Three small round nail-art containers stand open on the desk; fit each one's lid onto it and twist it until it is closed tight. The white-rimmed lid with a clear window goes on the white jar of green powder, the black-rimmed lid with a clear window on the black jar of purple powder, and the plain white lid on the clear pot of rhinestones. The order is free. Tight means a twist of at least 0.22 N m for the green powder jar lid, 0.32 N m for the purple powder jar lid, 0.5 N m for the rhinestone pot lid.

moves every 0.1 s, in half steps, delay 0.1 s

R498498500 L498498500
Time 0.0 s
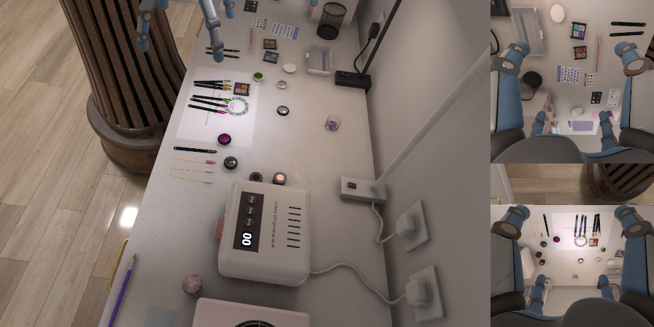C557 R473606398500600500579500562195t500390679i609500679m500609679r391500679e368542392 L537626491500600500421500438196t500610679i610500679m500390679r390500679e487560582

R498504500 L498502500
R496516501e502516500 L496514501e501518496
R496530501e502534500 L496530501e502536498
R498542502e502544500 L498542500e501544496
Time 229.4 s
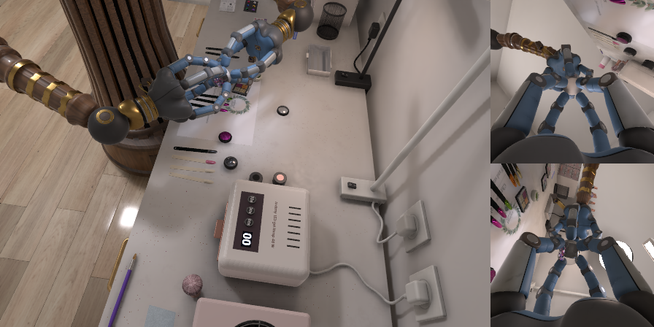C557 R488636394579500561531414460035t500467678i525500679m500522677r469501679e345609401 L495636401433511427528595488027t500523678i525500678m500477677r475500677e504621549

Li491500496m501507497r507500497
hold
Rt500503499i497500498m499497499r504498499
hold
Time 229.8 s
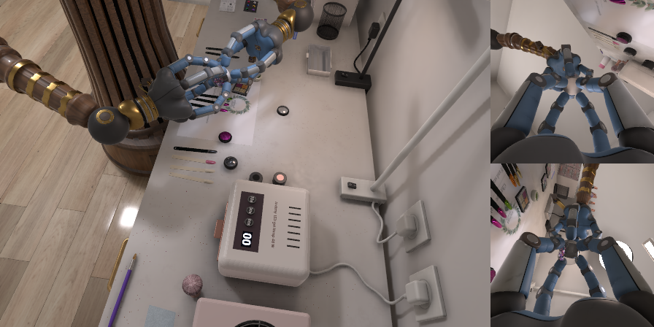C557 R488636394579500561531414460035t500467678i525500679m500522677r469501679e345609401 L495636401432511427528595488026t500523678i525500678m500477677r476500677e504620549

hold
hold
hold
hold
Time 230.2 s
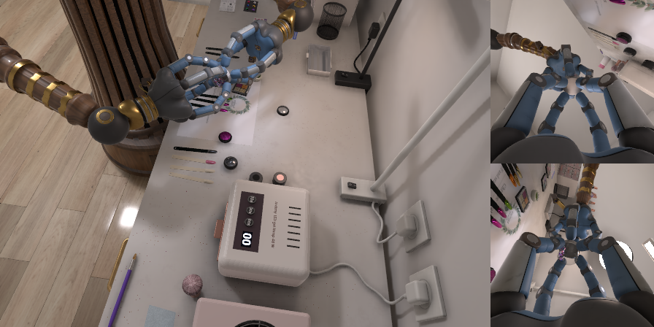C557 R488636394579500561531414460035t500467678i524500678m499522677r469500679e345609401 L495636401433511427528595489026t500523678i525500678m499477677r476500677e504620549

Lt500494497i489500495m501509496r509500496
Lt500490495i483500492m501514493r515500493
Lt500489494i482500491m501515492r515500492
L496500499r516500492
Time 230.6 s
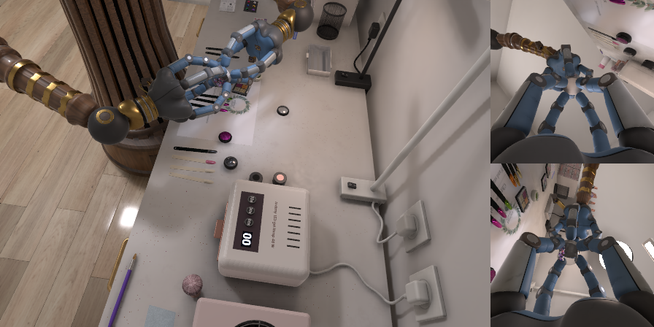C557 R488636394579500561531414460035t500467678i524500678m499522677r469500679e345609401 L495636401433511427528595489026t500523678i525500678m500477677r476500677e504620549

hold
Ri498500499m501498499r506499498
hold
hold
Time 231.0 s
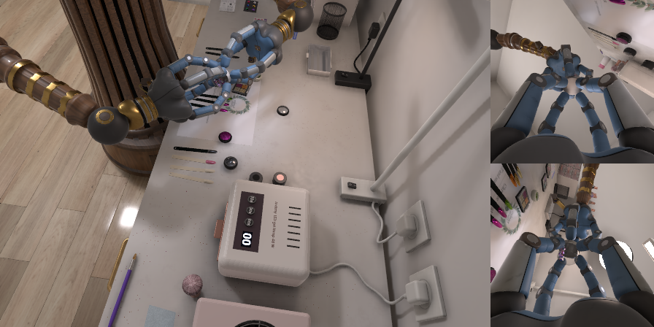C557 R488636394579500561531414460035t500467678i524500678m499522677r469500679e345609401 L495636400433511427528595489026t500523678i525500678m500477677r476500678e504621549

hold
hold
hold
Rm500498499r504499498
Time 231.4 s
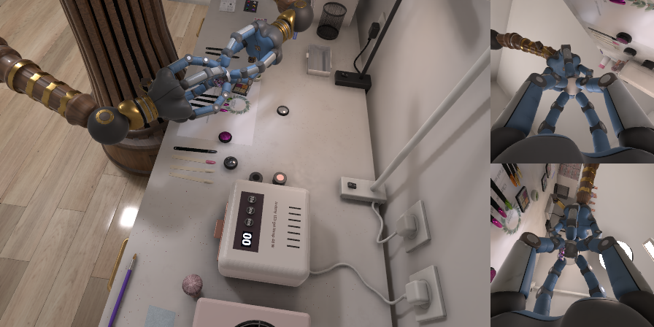C557 R488636394579500561531414460035t500467678i525500678m500522677r469500679e345609401 L495636400433511427528595489026t500523678i525500678m500477677r476500678e504621549

Rt500501499i499500499m500499499r502500499
Rt500499500i501500500m500501500r499500500
Rr499500500
Rt500498500i502500500m500502500r498500500
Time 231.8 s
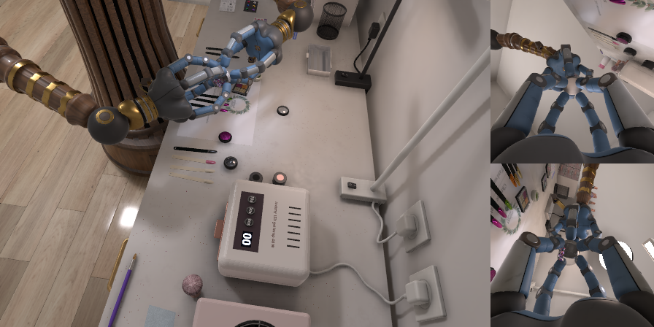C557 R488636394579500561531414460037t500466678i525500678m500522677r468500679e345609401 L495636400433511427528595489026t500523678i525500678m500477677r476500678e504621549

Rt500497500i503500500m500503500r498500500
Rt500495500i506500500m500506500r496500500 Lt500490495i484500492m500514493r514501493
Rt500492500i511500501m500514501r495500500 Lt500493496i488500494m500510495r510500495
Rt500495500i510500501
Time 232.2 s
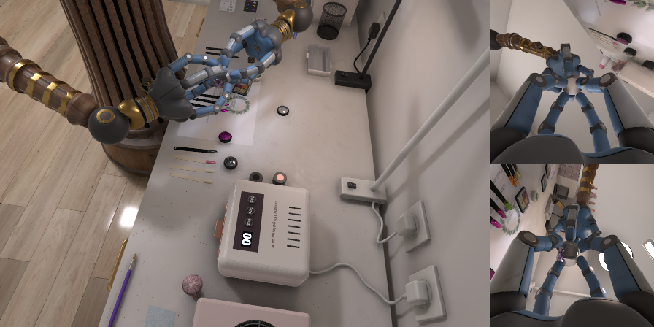C557 R488636394579500562531414460045t500462678i529500678m500526677r465500679e345609401 L494637400433511427528595489026t500523678i525500678m500477677r476500678e504621549

Rt500500501m500510502
Rt500503501m500505501
hold
Ri501500500
